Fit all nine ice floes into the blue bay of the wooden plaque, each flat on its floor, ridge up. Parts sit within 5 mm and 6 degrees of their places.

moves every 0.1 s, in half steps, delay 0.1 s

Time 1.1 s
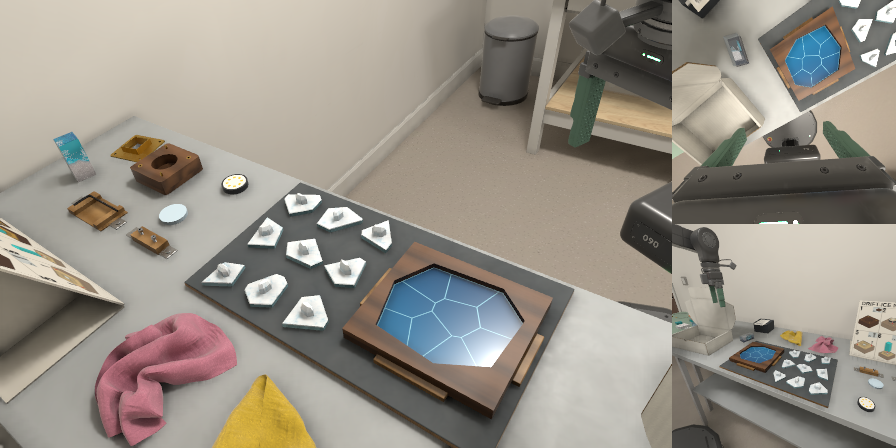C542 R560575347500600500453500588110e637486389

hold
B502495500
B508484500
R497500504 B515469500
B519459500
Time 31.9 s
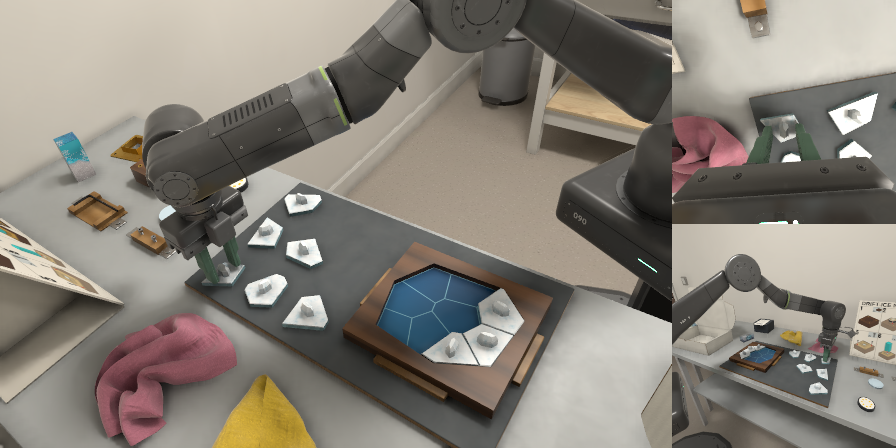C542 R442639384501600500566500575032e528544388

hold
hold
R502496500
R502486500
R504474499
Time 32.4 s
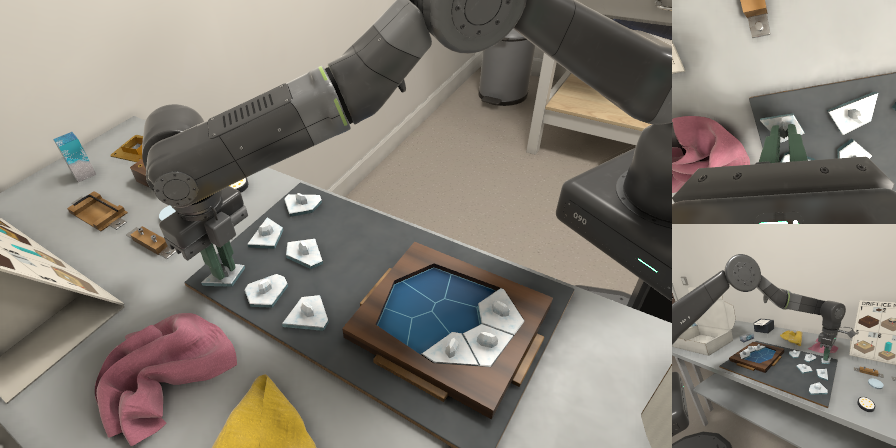C542 R442639384501600500566500575011e528544388

R507456497500498502500
R511442494500494502500
R531450486500480500500
R556468474502466498500
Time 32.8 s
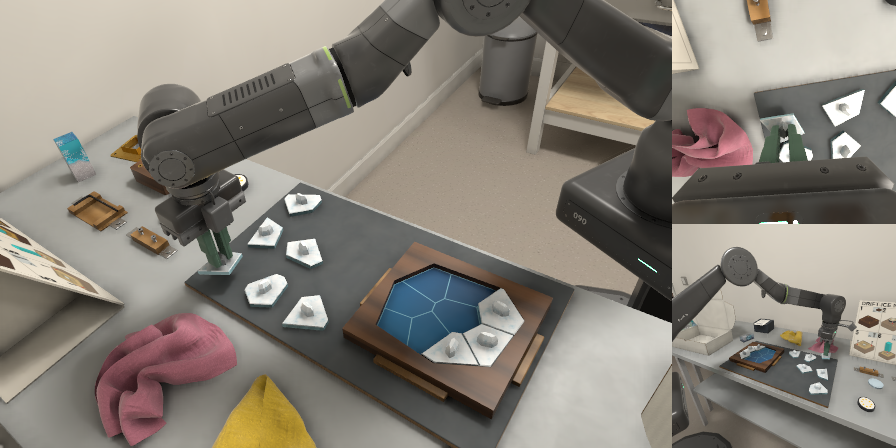C542 R443630384500600500564500577011e531539388

R583484461502448500500
R601494452500436500500
R612498448500430500500
R616498447500426498500
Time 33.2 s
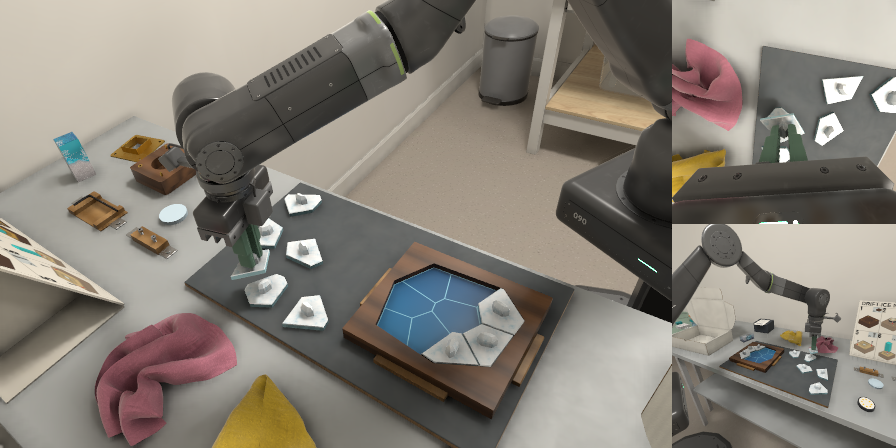C542 R460626376500600500532500595011e542525385

R616498447500426498500
R614498447500426498500
R612500448500428498500
R607504451498432500500
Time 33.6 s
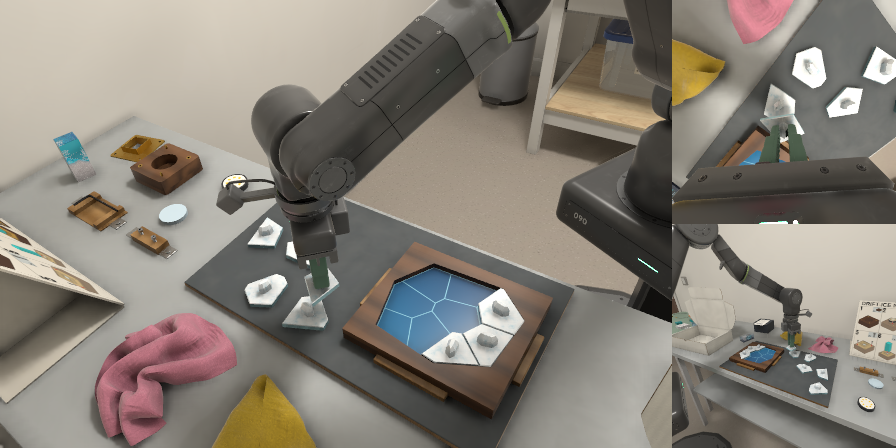C542 R485626364500600501476499597011e558512380

R589512460498442500500
R567518472500456498500
R538522483500476498500
R518520493500490500500
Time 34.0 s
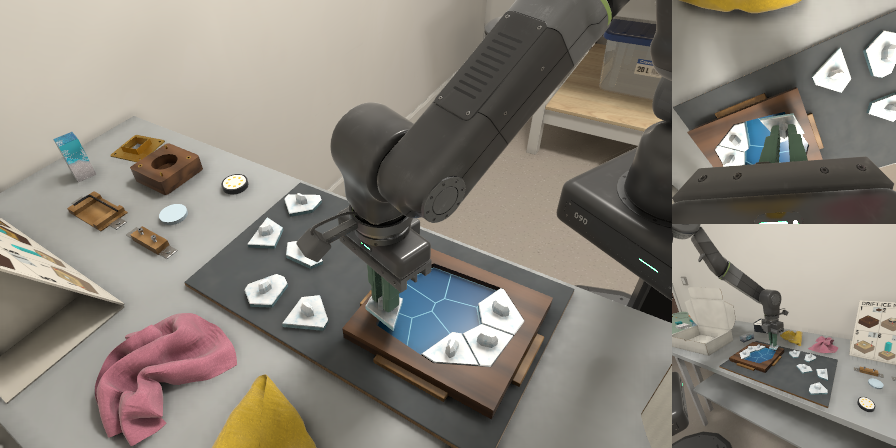C542 R503628356500600500440500580011e568506376

R506512499
R502504500
hold
hold
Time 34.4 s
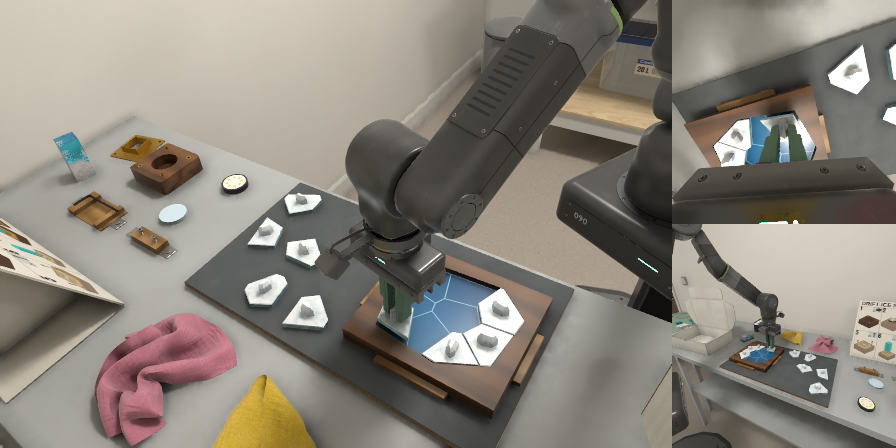C542 R506632354500600500434500575011e568507375

hold
hold
hold
R500498502
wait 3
R502502502500498500500
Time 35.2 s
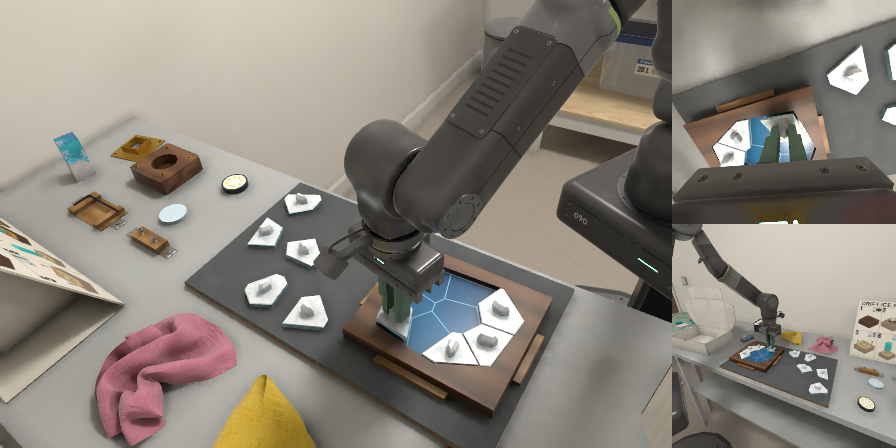C542 R506632355500600500434500575011e567507375

R504504503
R504506503500498500500
R502508500
R500510500
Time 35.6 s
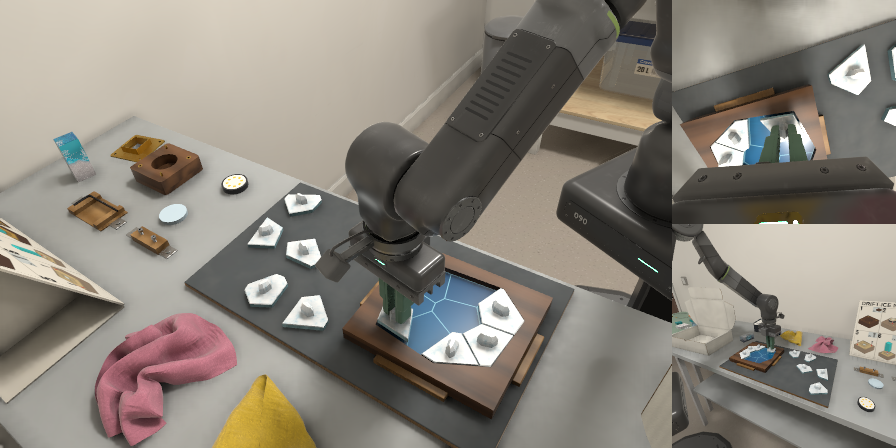C542 R506633355500600500433500574011e567508375

R500510500
R500508500
R500506500500500500514
hold
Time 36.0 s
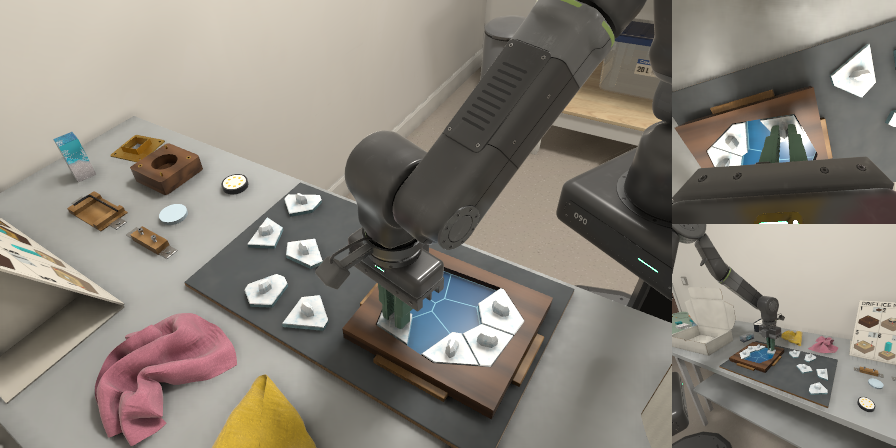C542 R506636355500600500433500574011e566509374

R500500502
hold
hold
hold
R502492500
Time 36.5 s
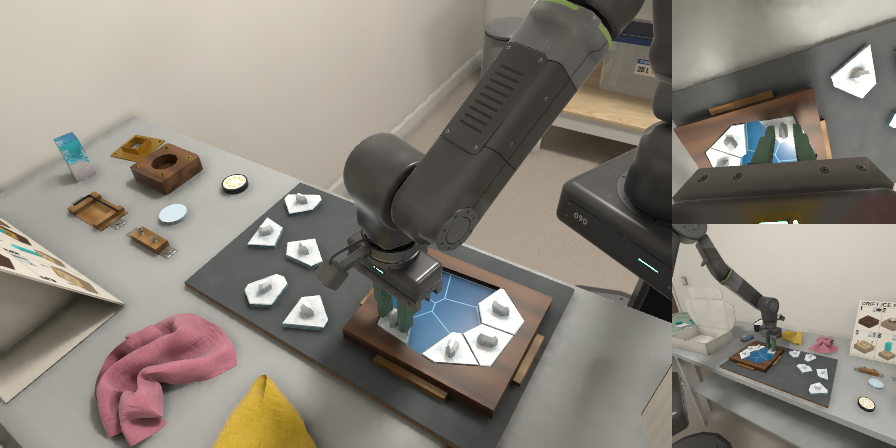C542 R506636355500600501433500574025e565509374

R502484500
R499474504
R492470509500502500507
R477474524500508500500
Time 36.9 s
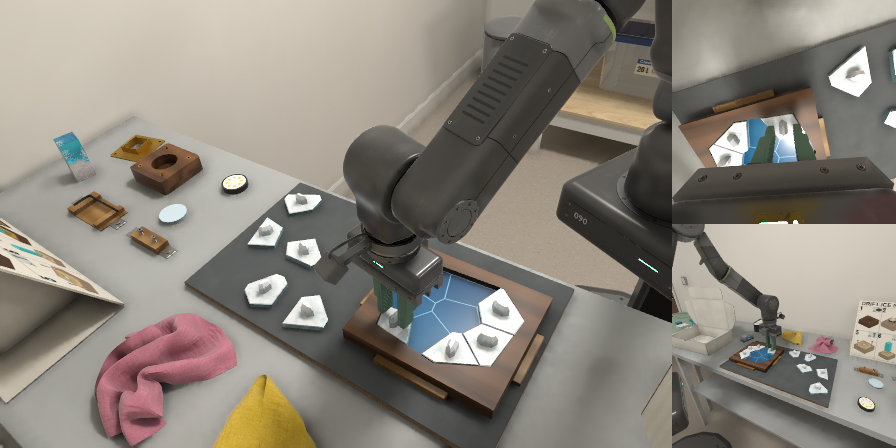C542 R505633355500600501433500574025e567508375

R461482543500514500500
R441492564500520500500
R425496581500526500500
R418498588500528502500
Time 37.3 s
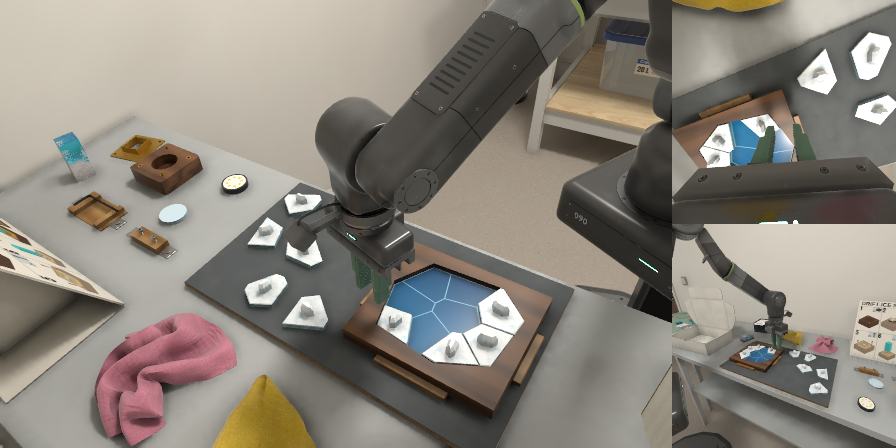C542 R499629361500600500438500579025e563508380

R415498590500528502500
R415498592500528500500
R415500592500530500500
R417500590500528500500
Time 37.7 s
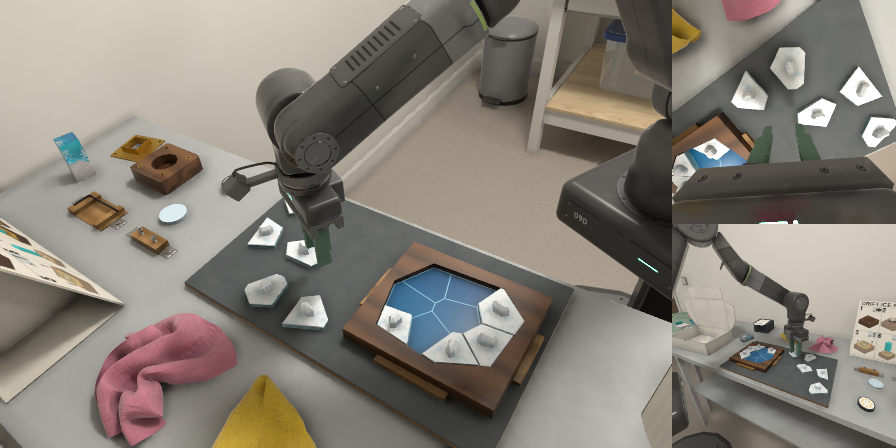C542 R478629383500600500459500591032e552514389

R421500584502526502500
R435506571502522502500
R453512552502516502500
R474512530500510500500
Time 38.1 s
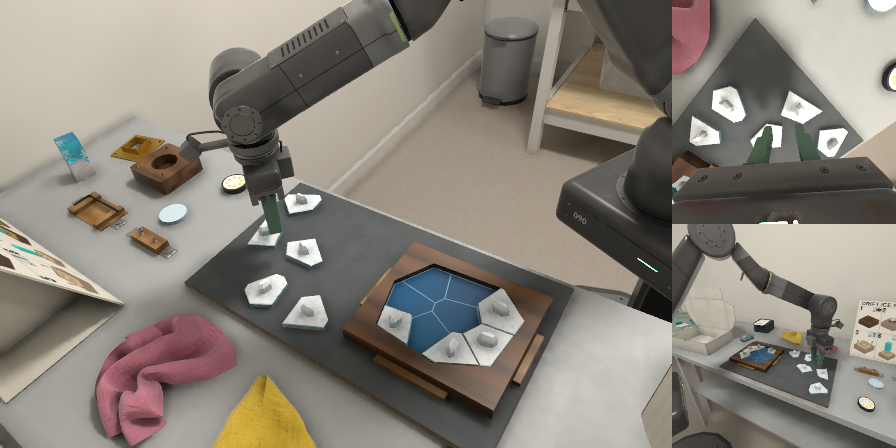C542 R462629400500600500476500597032e540524397

R489510512500504500500
R498506502
hold
hold
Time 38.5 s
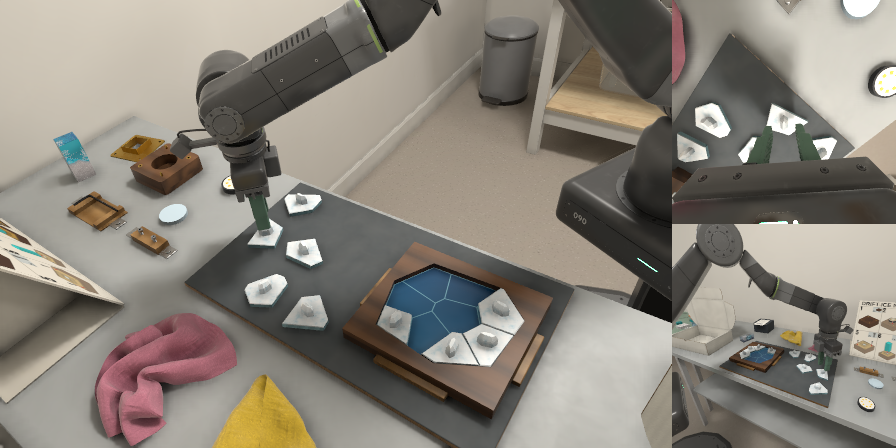C542 R457632406500600500482500598032e537528399

hold
R502498500
R502500500
R502508500
R504516499500502500500
R502522498
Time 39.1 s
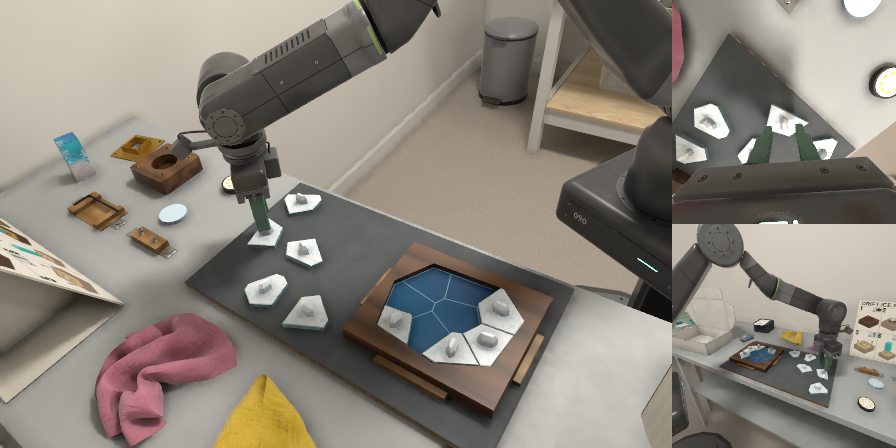C542 R457633406500600500482500598032e536528399

R502522498
R502516500
R502510500500500502468
hold
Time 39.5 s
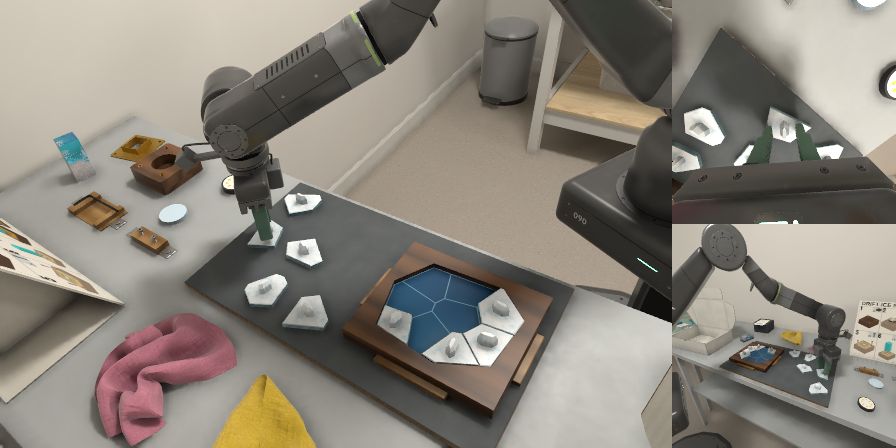C542 R457638406501600500483500599032e535530399

hold
hold
hold
hold
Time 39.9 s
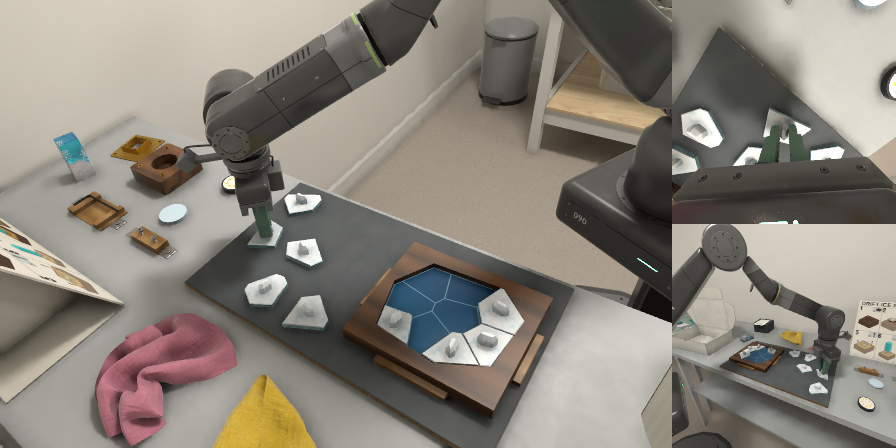C542 R457639406500600500483500599012e535530399

hold
R502488498
R504474499
R507454497500502500500
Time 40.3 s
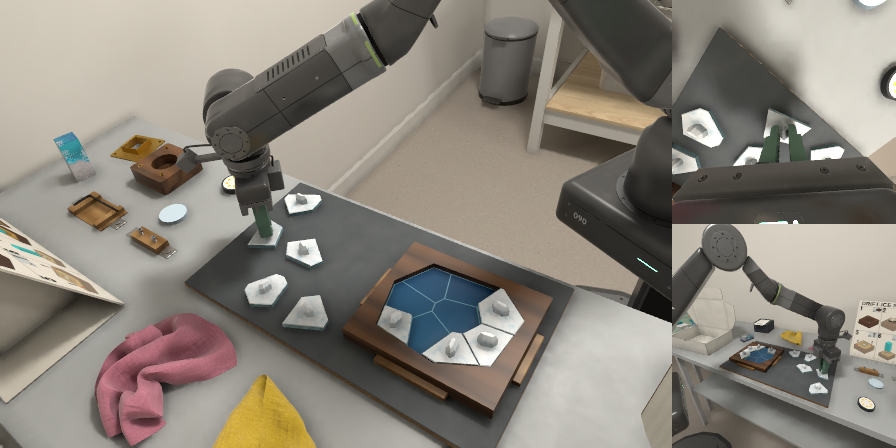C542 R457638406500600500483500599012e535530399

R511442494500506500500
R532450484500520500500
R554468472500536500500
R579484458500552500500
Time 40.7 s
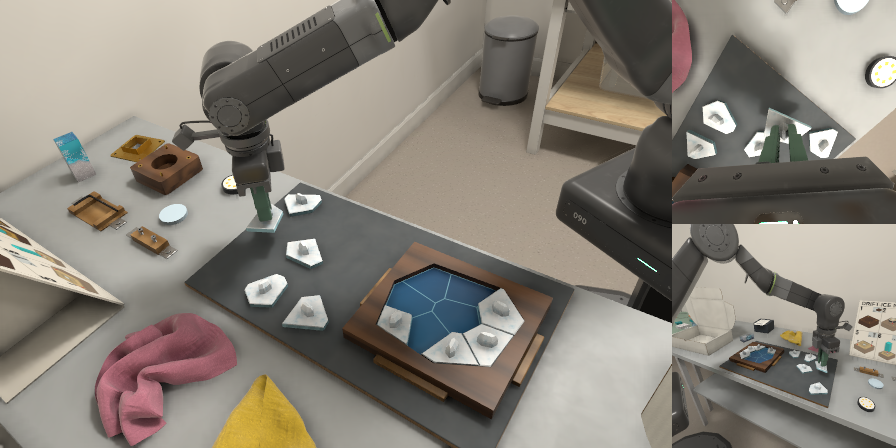C542 R460628404500600500490500600012e540523399

R600494448500564498500
R611498444500572498500
R613498442500574500500
R613498442500576500500
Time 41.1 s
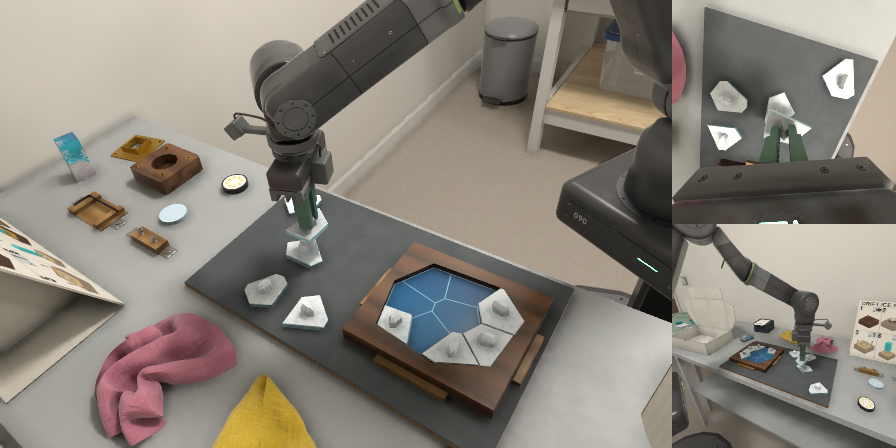C542 R480627394500600500535500594012e554512394

R613498442500576500500
R613498442500576500500
R611498444498576500500
R608500446498574500500
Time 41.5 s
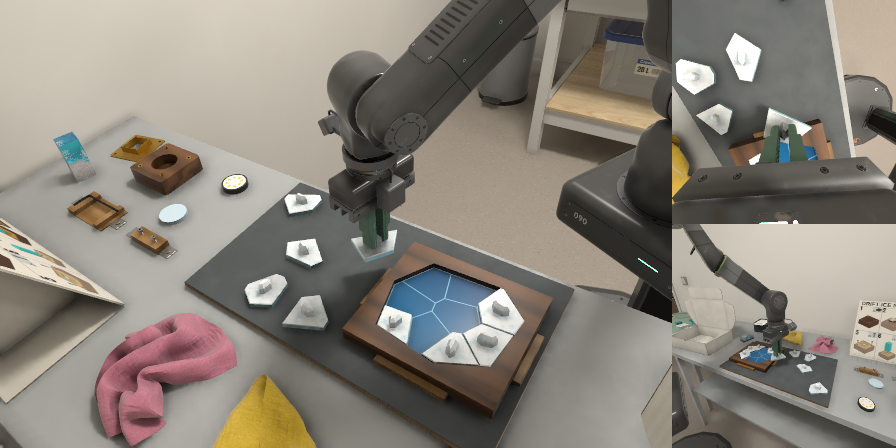C542 R504626381499600501580500559012e569502389

R604504449498572498500
R588512456498560498500
R565520468500544500500
R538522481500526500500
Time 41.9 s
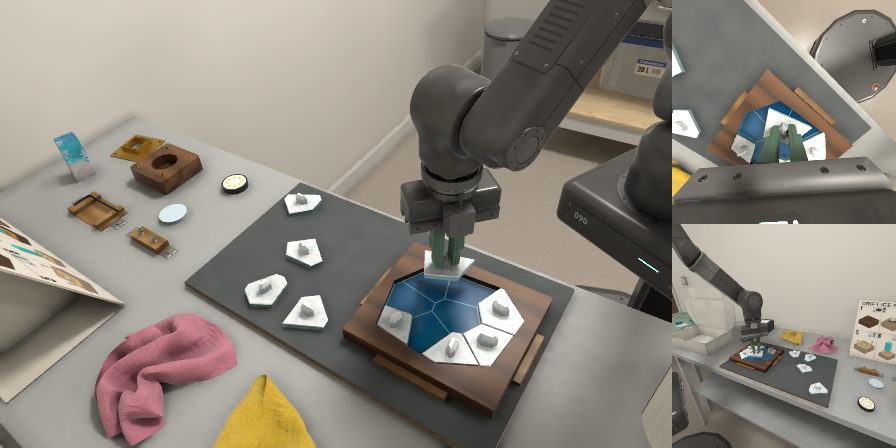C542 R526628370500600500599500512012e582497385

R518518491498512500500
R504512499
R500506500
hold
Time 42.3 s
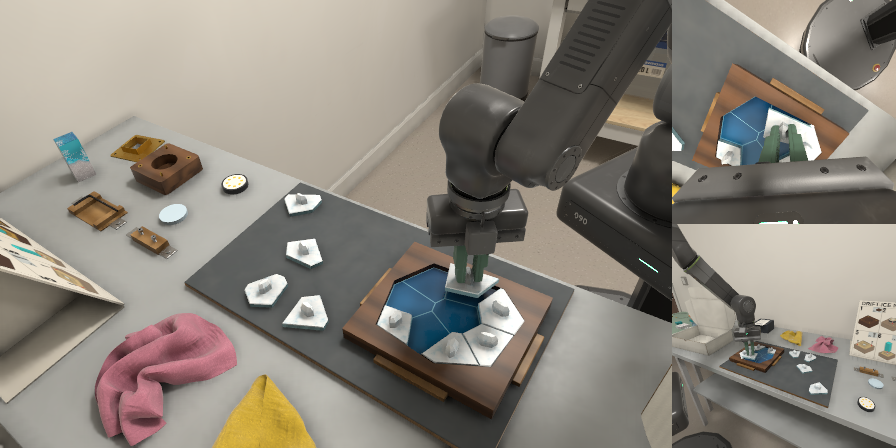C542 R531632367500600500600500499012e582497382

hold
hold
R502500500500506500500
R502502500500510500500
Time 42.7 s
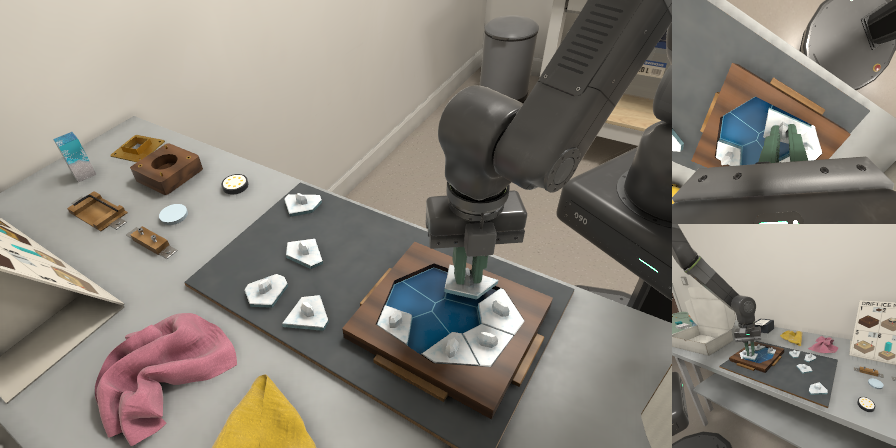C542 R531632367500600500600500499012e582498382

R502506500
R502510500
R502510500
R504510501
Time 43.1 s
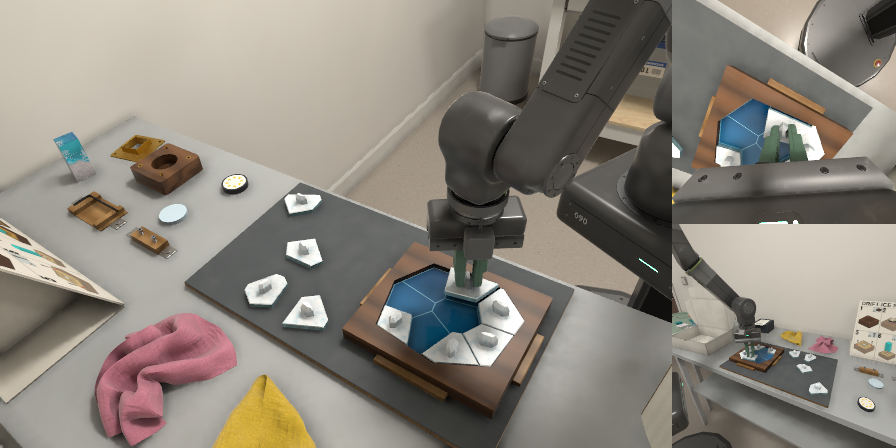C542 R531634367500600500600500495012e581498381

R504508501
R504504503500500500513
R504502503
hold
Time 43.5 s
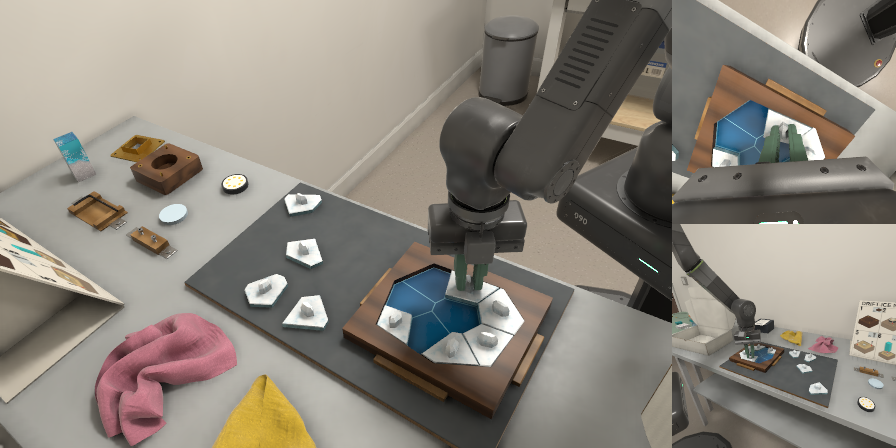C542 R532636367500600500600500495012e580499381

hold
hold
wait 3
R502492500
R502486500
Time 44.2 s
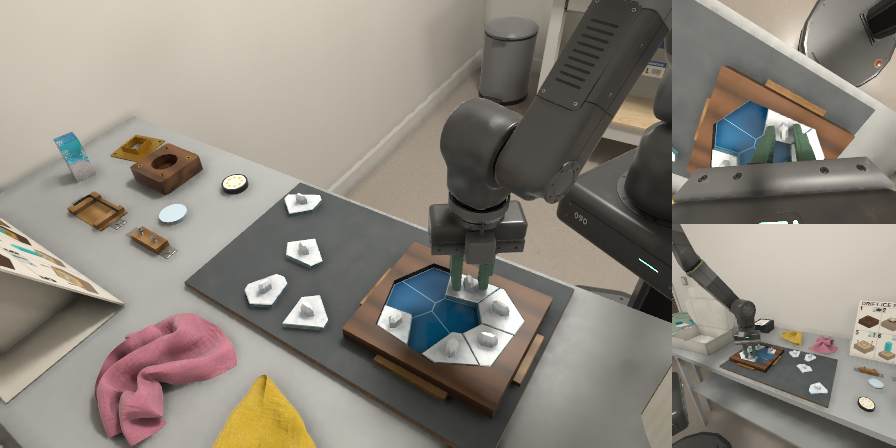C542 R532636367500600500600500495025e579499380

R500476502
R493470505500498500507
R475474512500490500500
R453482521500484500500
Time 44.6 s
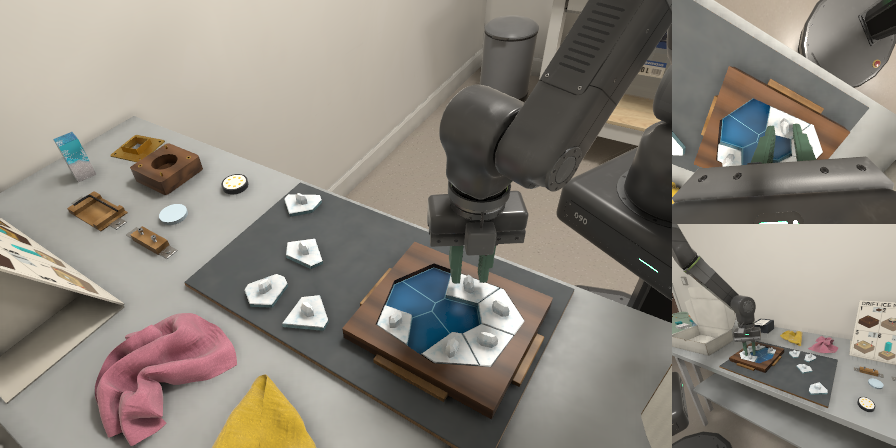C542 R531631367500600500600500496025e582497383

R428492535500476500500
R408496543500468500500
R397500547502464500500
R395500549502462502500
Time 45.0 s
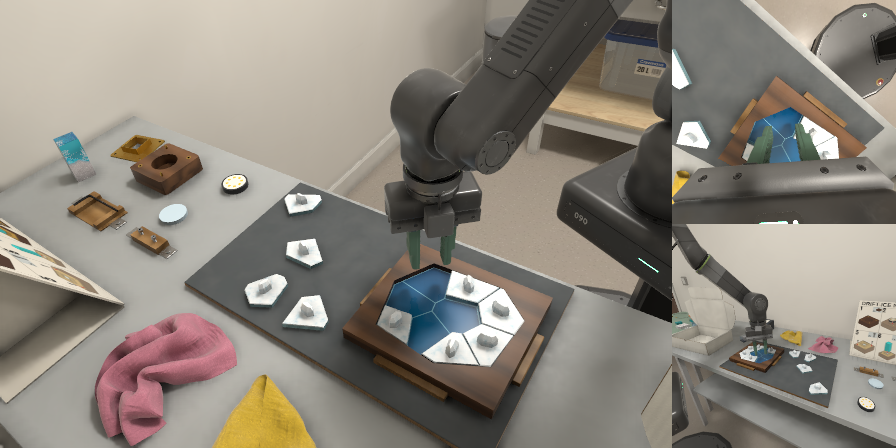C542 R516629374501600500599500514032e575500386

R393498549500462502500
R393498549500462500500
R397500547500464500500
R404504545500466502500
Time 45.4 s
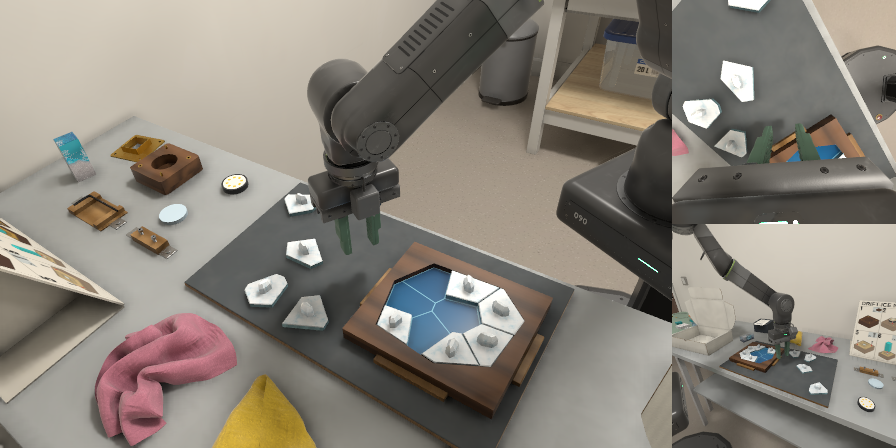C542 R492629385501600500591500541032e560507390

R423508538502472502500
R446512526502480500500
R471510515500490500500
R489508506500496502500
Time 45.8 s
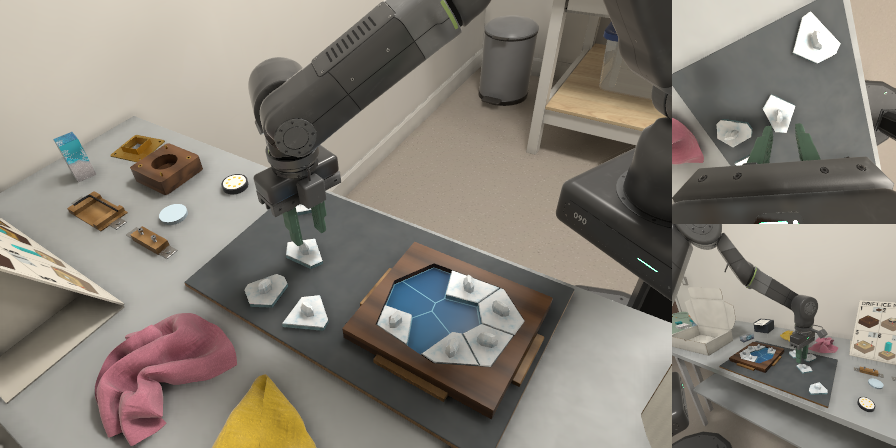C542 R475631393501600500580499559032e548516393

R498504502
R502504498
hold
hold
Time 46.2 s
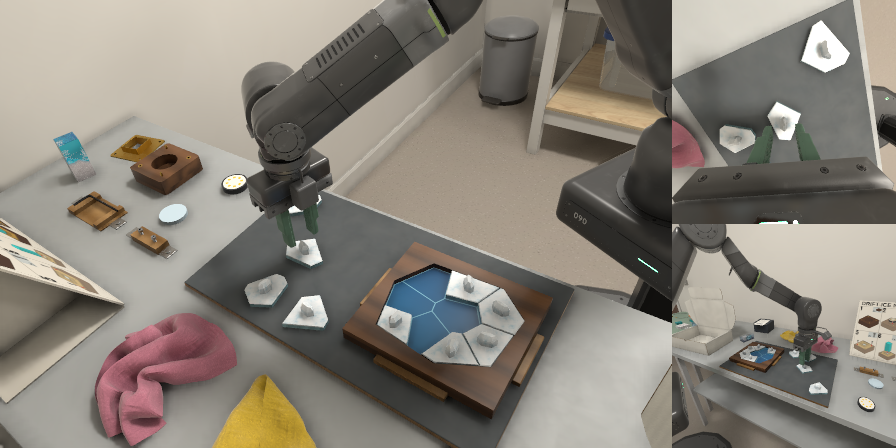C542 R473633394500600500579500561032e547518393

R502498500
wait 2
R502506500
R502516500
R502522500
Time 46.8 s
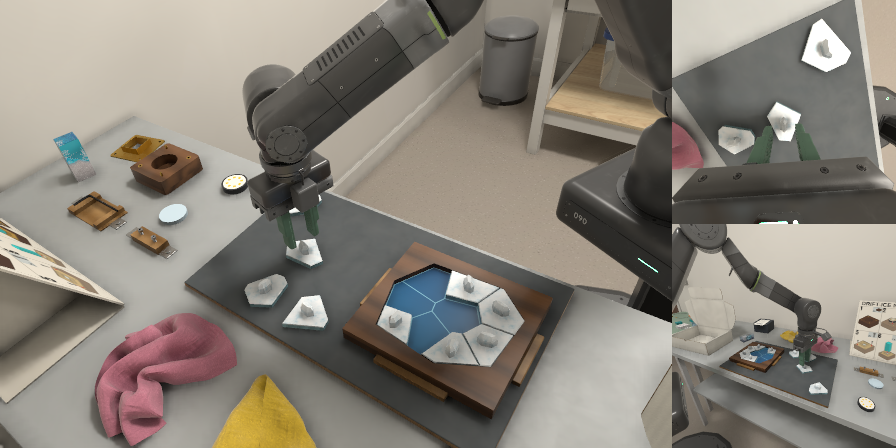C542 R473634394500600500579500561032e547518393

R502522500
R500516500
R500510498500500500468
R502504498
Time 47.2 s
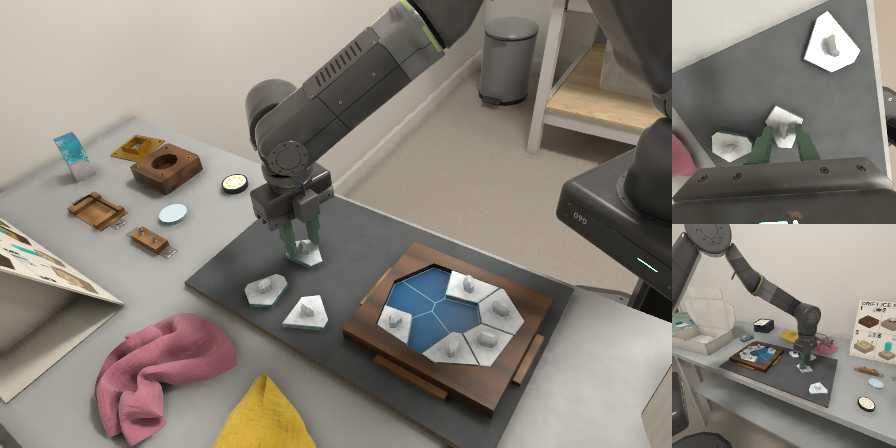C542 R473638394500600500579500561032e544520393

hold
hold
R502496500
R502488500
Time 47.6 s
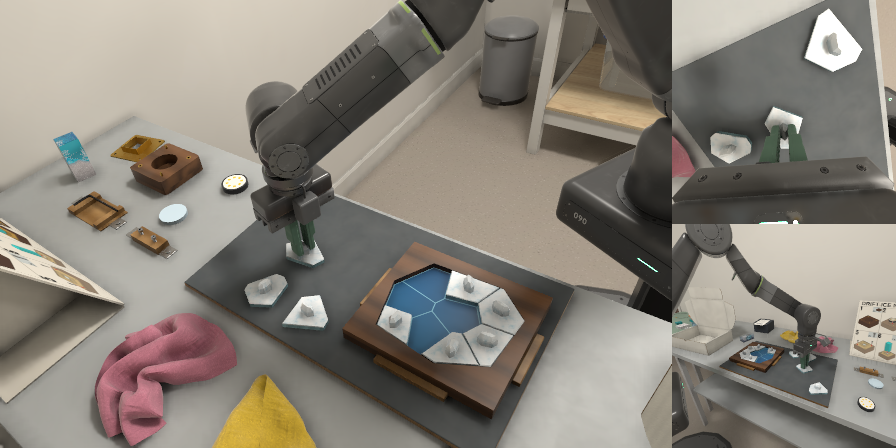C542 R473639394500600500579500561011e544521393

R502478500
R502460498
R507448495500504500500
R520450481500514500500
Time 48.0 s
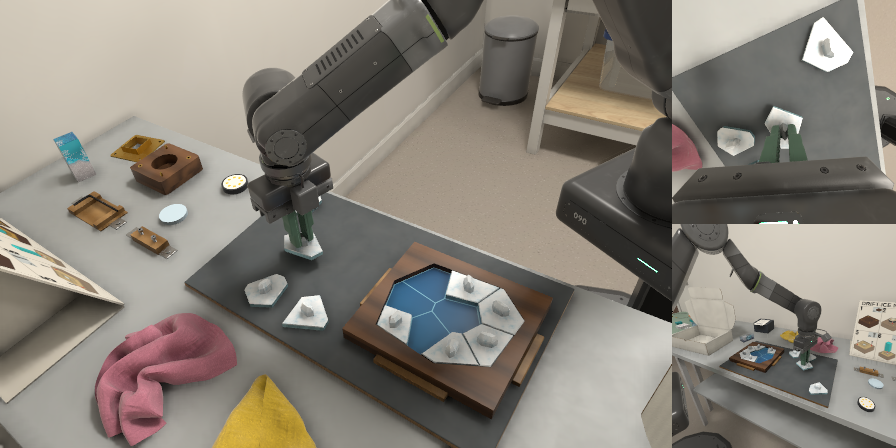C542 R473633393500600500580500561011e546518393

R535464468500526500500
R553480449500542500500
R568492434500554500500
R578498421500562500500
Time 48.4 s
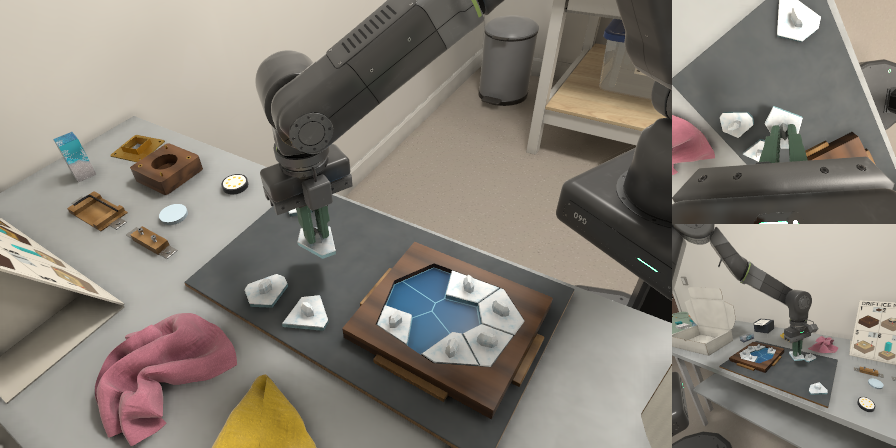C542 R482626385500600500592500539011e554512391

R583498418500566500500
R585498421500568500500
R583500420498568500500
R580504424498566500500
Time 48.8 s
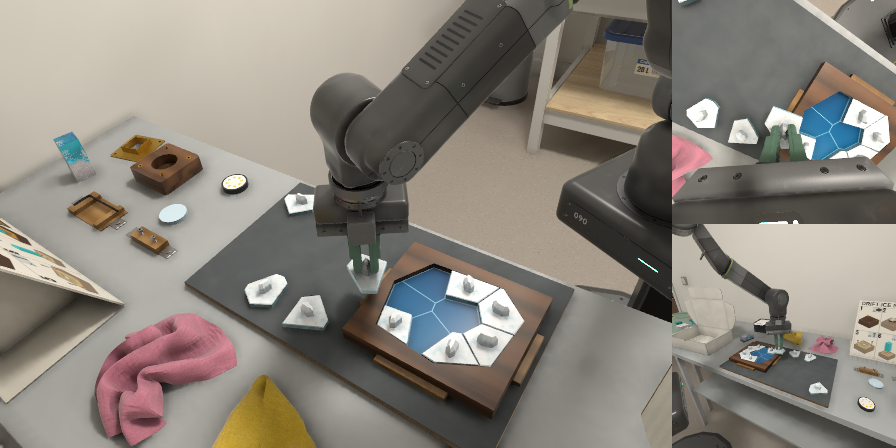C542 R500626367500600501600500490011e565506383

R574506431500560500500
R559514446500548500500
R540520461498534500500
R523520478498520500500
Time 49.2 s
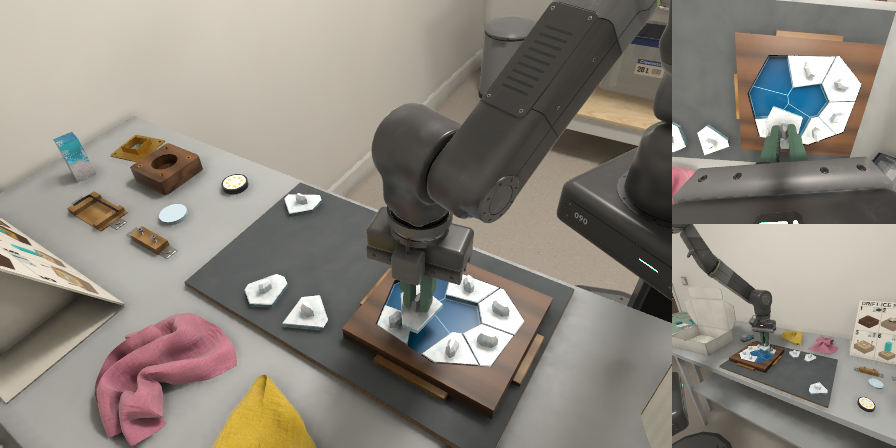C542 R514629354500600501588501452011e573503376

R509516494
R502510500500502500500
R502504500
hold
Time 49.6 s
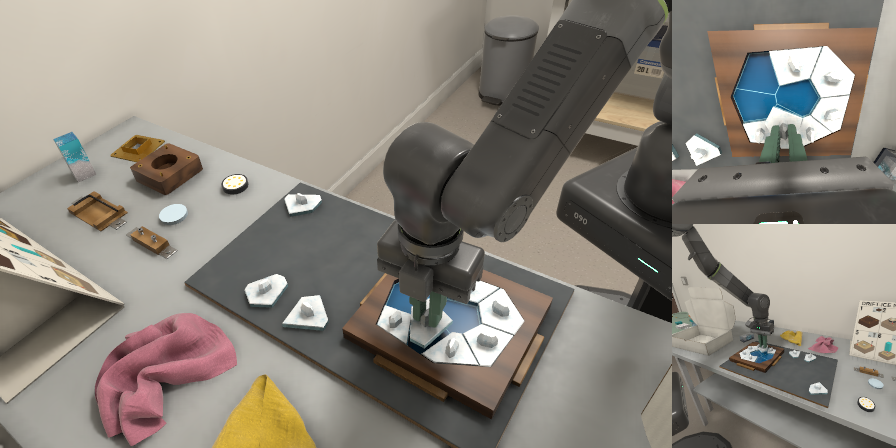C542 R515632352500600500584500446011e573504374

hold
hold
R502498500502508498500
R502500500505514497500
R502502500505514497500
